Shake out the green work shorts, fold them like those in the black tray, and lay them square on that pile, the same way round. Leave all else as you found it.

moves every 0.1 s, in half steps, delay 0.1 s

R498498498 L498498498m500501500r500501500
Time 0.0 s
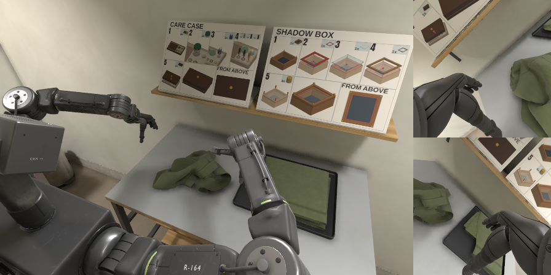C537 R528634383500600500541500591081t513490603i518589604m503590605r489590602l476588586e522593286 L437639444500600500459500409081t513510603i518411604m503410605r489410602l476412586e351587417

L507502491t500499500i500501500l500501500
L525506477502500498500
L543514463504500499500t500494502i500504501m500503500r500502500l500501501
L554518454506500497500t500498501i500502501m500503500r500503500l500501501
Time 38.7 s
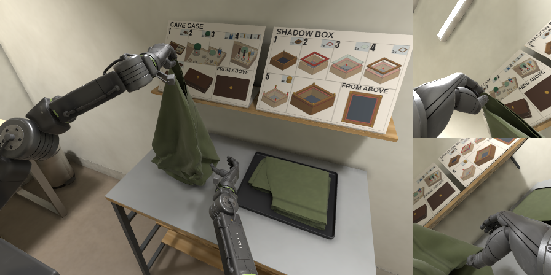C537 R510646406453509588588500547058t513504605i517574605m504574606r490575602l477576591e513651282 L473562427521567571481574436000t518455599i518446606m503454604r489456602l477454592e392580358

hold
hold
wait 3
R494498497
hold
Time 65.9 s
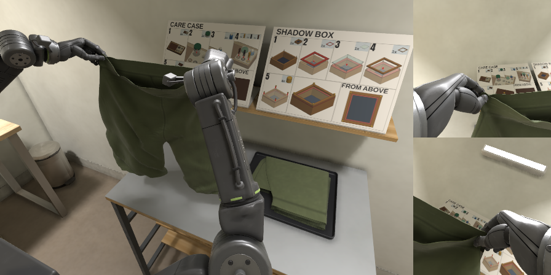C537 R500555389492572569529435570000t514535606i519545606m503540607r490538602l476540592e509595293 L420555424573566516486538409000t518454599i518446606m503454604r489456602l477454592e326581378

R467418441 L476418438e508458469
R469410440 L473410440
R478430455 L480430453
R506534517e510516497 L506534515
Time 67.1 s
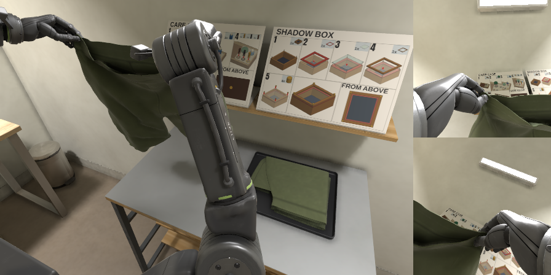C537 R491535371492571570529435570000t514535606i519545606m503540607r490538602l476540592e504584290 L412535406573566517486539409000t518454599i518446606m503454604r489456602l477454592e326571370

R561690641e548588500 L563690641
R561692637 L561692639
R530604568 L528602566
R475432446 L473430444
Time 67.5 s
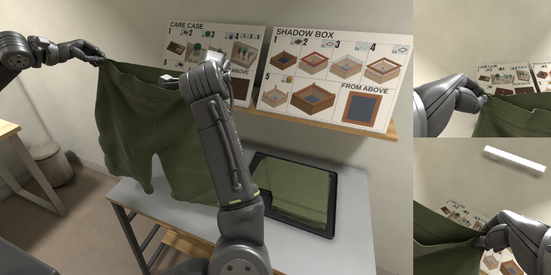C537 R501561392492572569529436571000t514535606i519545606m503540607r490538602l476540592e510596290 L422562427573567516486537408000t518454599i518446606m503454604r489456602l477454592e324583379

R436306357e451404490 L432304356e517414434
R435308359e445400491 L435306359m501509495
R463402427 L467402425
R522570551 L522570549
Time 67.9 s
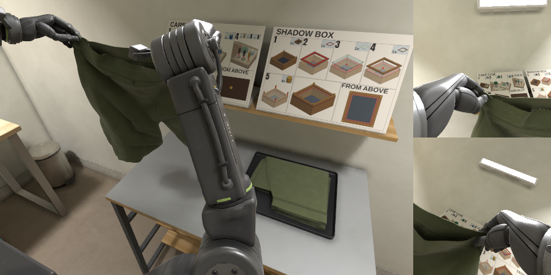C537 R491535371492571570529435570000t514535606i519545606m503540607r490538602l476540592e504583288 L412535406573566517486539409000t518454599i518446606m504454604r489456602l477454592e326571370

R558676630 L558676630e484578564
R533604575 L533604575e481544536
R487474476 L489474474e494484485
R482468463 L482468463e495490491
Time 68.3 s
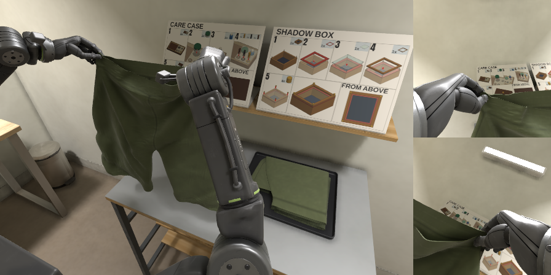C537 R498552386492572568529436571000t514535606i519545606m503540607r490538602l476540592e509591289 L419552421573567516486537408000t518454599i518446606m504454604r489456602l477454592e324578375

R503544510 L501544510e499528520
R504530515 L504530515e502518514
R489450476 L489450476e509474479
R482456463 L484454464e495476479
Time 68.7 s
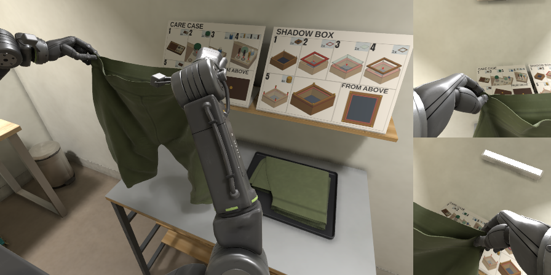C537 R497551385492572569529436571000t514535606i519545606m503540607r490538602l476540592e508591289 L418551419573566516486538408000t518454599i518446606m504454604r489456602l477454592e324578375

R492528485 L492528485e481516506
R506576517 L506578517
R514566534 L514568534
hold
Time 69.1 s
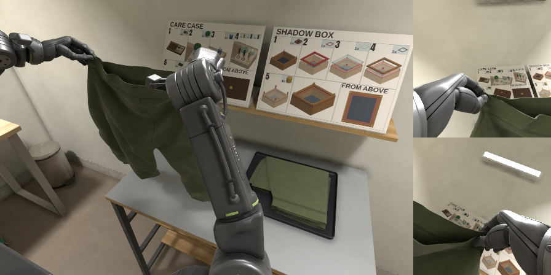C537 R497556383492572569529435570000t514535606i519545606m503540607r490538602l476540592e510595287 L418556418573566517486538409000t518454599i518446606m504454604r489456602l477454592e322581376

hold
R495494489
hold
hold
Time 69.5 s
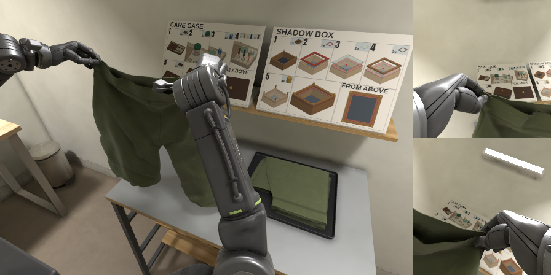C537 R497557383492572569529435570000t514535606i519545606m503540607r490538602l476540592e511595287 L418557418573566517486538409000t518454599i518446606m504454604r489456602l477454592e321581377

hold
L500500502
hold
hold
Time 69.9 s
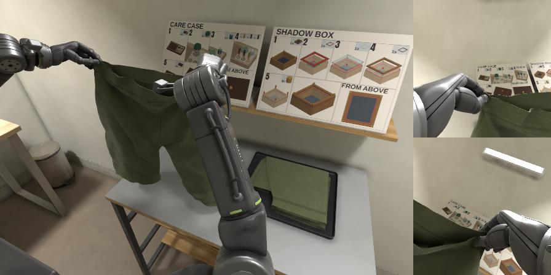C537 R497557384492572569529435571000t514535606i519545606m503540607r490538602l476540592e511595287 L418557419573566516486538409000t518454599i518446606m504454604r489456602l477454592e322581377

R495496495
hold
hold
hold
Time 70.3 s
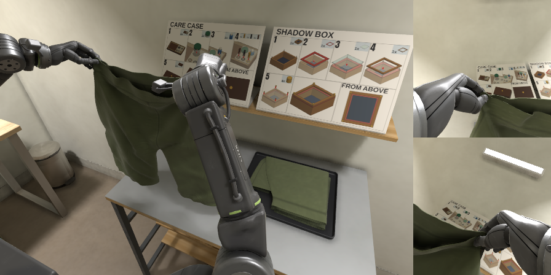C537 R497557384492572569529435570000t514535606i519545606m503540607r490538602l476540592e511595287 L418557419573566516486538409000t518454599i518446606m504454604r489456602l477454592e322581377

hold
hold
hold
hold
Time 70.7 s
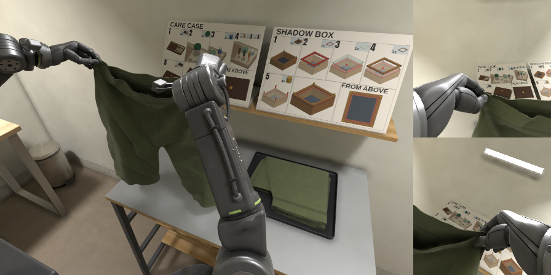C537 R497557384492572569529435570000t514535606i519545606m503540607r490538602l476540592e511595287 L418557419573566516486538409000t518454599i518446606m504454604r489456602l477454592e322581377

hold
hold
hold
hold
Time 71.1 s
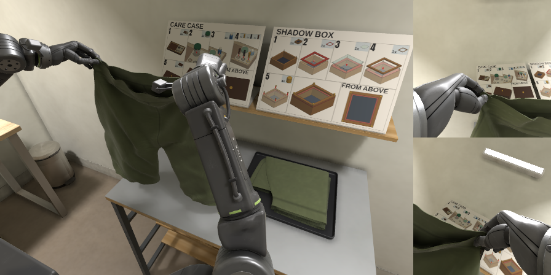C537 R497557384492572569529435570000t514535606i519545606m503540607r490538602l476540592e511595287 L418557419573566516486538409000t518454599i518446606m504454604r489456602l477454592e322581377

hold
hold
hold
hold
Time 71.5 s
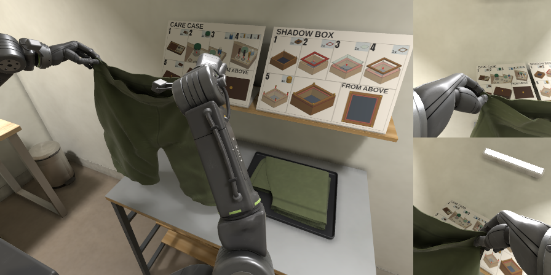C537 R497557384492572569529435570000t514535606i519545606m503540607r490538602l476540592e511595287 L418557419573566516486538409000t518454599i518446606m504454604r489456602l477454592e322581377

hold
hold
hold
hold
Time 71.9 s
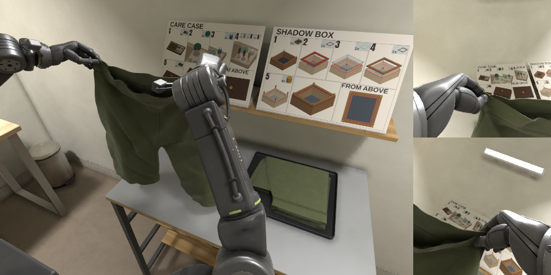C537 R497557384492572569529435570000t514535606i519545606m503540607r490538602l476540592e511595287 L418557419573566516486538409000t518454599i518446606m504454604r489456602l477454592e322581377

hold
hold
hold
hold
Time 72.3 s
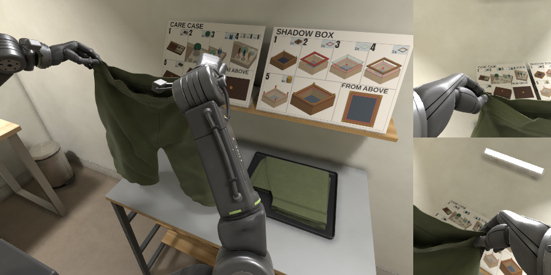C537 R497557384492572569529435570000t514535606i519545606m503540607r490538602l476540592e511595287 L418557419573566516486538409000t518454599i518446606m504454604r489456602l477454592e322581377

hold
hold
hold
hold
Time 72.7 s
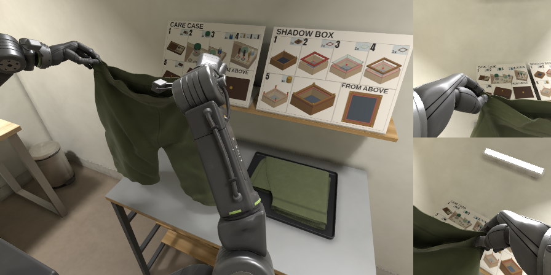C537 R497557384492572569529435570000t514535606i519545606m503540607r490538602l476540592e511595287 L418557419573566516486538409000t518454599i518446606m504454604r489456602l477454592e322581377

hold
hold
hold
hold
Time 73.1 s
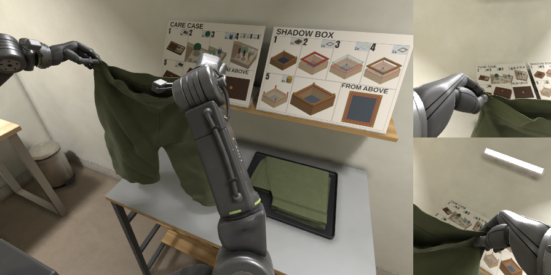C537 R497557384492572569529435570000t514535606i519545606m503540607r490538602l476540592e511595287 L418557419573566516486538409000t518454599i518446606m504454604r489456602l477454592e322581377

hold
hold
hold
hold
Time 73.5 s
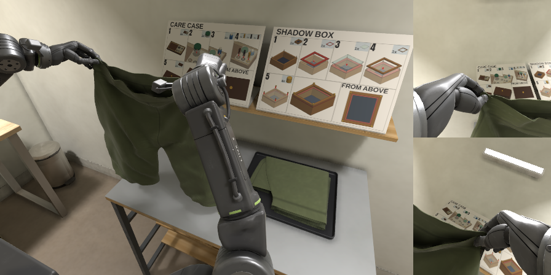C537 R497557384492572569529435570000t514535606i519545606m503540607r490538602l476540592e511595287 L418557419573566516486538409000t518454599i518446606m504454604r489456602l477454592e322581377

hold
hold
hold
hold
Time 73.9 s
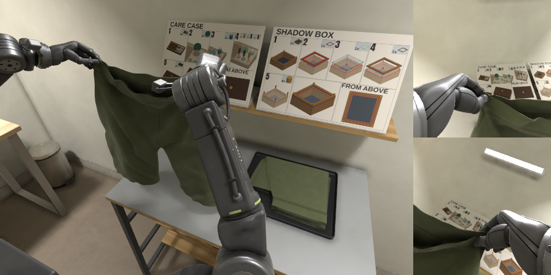C537 R497557384492572569529435570000t514535606i519545606m503540607r490538602l476540592e511595287 L418557419573566516486538409000t518454599i518446606m504454604r489456602l477454592e322581377

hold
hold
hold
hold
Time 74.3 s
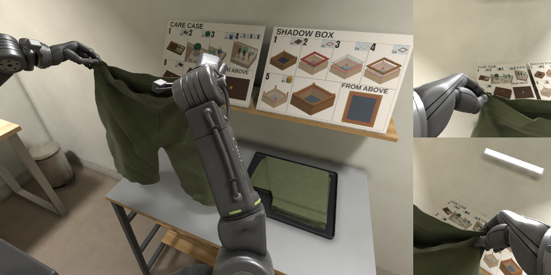C537 R497557384492572569529435570000t514535606i519545606m503540607r490538602l476540592e511595287 L418557419573566516486538409000t518454599i518446606m504454604r489456602l477454592e322581377

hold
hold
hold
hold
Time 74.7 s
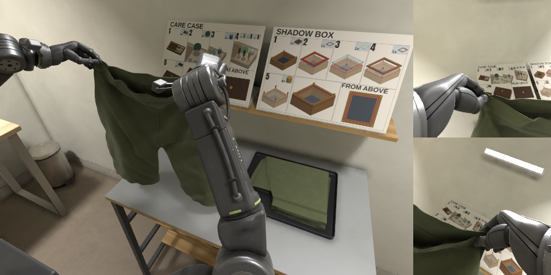C537 R497557384492572569529435570000t514535606i519545606m503540607r490538602l476540592e511595287 L418557419573566516486538409000t518454599i518446606m504454604r489456602l477454592e322581377

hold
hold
R493498479497498508500 L490498481496504499500
R489498460492496513500 L485498462492510499500
R485496444490494519500 L479498447488514498500
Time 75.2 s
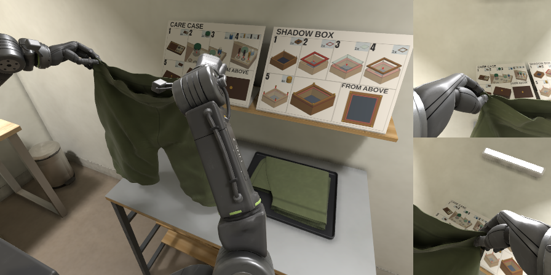C537 R496557382489572568531437572000t514535606i519545606m503540607r490538602l476540592e511595286 L417557417574566514484537408000t518454599i518446606m504454604r489456602l477454592e320581376

R484494437487492521500 L477498441488516498500
R484496437487492523500 L477498441486516496500
R485498440487492523500 L479498443486516496500
R487498442487494523500e502498472 L481498445486516498500
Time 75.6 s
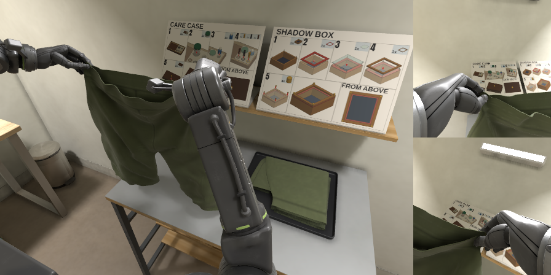C537 R493557372477575562535446577000t514535606i519545606m503540607r490538602l476540592e512596282 L414557407575566503477530408000t518454599i518446606m504454604r489456602l477454592e316583376

R487498442487494523500e500496466 L481498443486516498500
R487498440487492523500e499494462 L481498443484518498500
R488498438487490523500e499494462 L483500441484518498500
R490504436485488520500e499498460 L484504439486520500500
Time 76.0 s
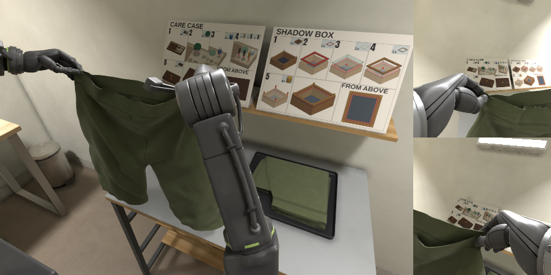C537 R491557362465575556538457582000t514535606i519545606m503540607r490538602l476540592e512595276 L411557398576564490468523408000t518453599i518446606m504454604r489456602l477454592e313585375

R490510434484484518500e501502460 L486512436490520503500
R490522432484480518500e502510454 L487522432489522505500
R491534430484478516500e506520454 L489534430491522507500
R492546433482476518500i495470483e508530457 L490546434489524507500
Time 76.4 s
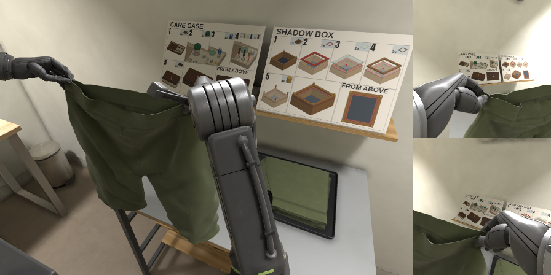C537 R489560351452575545533468589000t514535606i519545606m503540607r490538602l476540592e512597268 L409560386573565477458517411000t518453599i518445606m504453604r489456602l477454592e310587375

R495554441482476516500e510538467 L493554443491524509500
R501558458482478512500e509536475 L499560460493520509500
R505562476483482504500e506530481 L503562474495518511500
R507568489484486496500e503522478 L508568487498512514500
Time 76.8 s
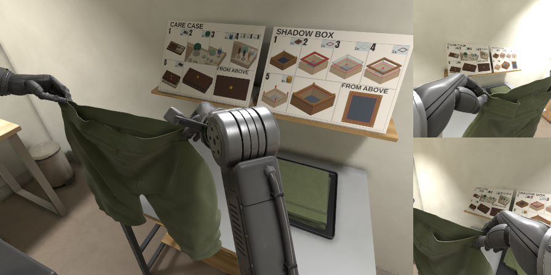C537 R489570343442575532524479595000t514535606i519545606m503540607r490538602l476540592e514603263 L409570378566567466447511416000t518453599i518445606m504453604r489456602l477454592e307590376

R509574493485490492500e503522478 L507574493500510516500
R507582495485492488500 L507582495504508517500
R507588493486492486500 L507588495504508519500e495516505
R507594495486492484500 L507594495504506519500
